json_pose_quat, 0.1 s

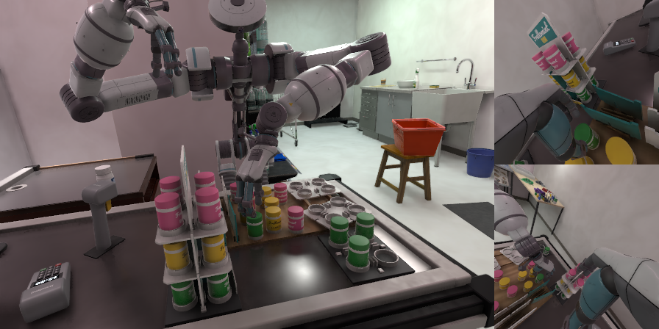R 599 -302 488, 0 0 -100, 91 41 0, 119, tips 21 -14 152, 30 130 154, 6 130 155. L 728 -109 111, 1 0 -100, -80 60 -1, 53, tips 21 -21 153, 30 -94 154, 6 -94 154. Camera 1427 -242 469, -93 17 -31, 20 98 -7
{"right": {"position": [0.599, -0.302, 0.488], "rotation": [0.000, 0.542, 0.840, -0.001], "gripper": 0.119, "thumb": [0.021, -0.014, 0.152], "index": [0.030, 0.130, 0.154], "middle": [0.006, 0.130, 0.155]}, "left": {"position": [0.728, -0.109, 0.111], "rotation": [0.002, -0.450, 0.893, -0.002], "gripper": 0.053, "thumb": [0.021, -0.021, 0.153], "index": [0.030, -0.094, 0.154], "middle": [0.006, -0.094, 0.154]}}

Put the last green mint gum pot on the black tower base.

{"left": {"position": [0.727, -0.108, 0.090], "thumb": [0.021, -0.020, 0.153]}}
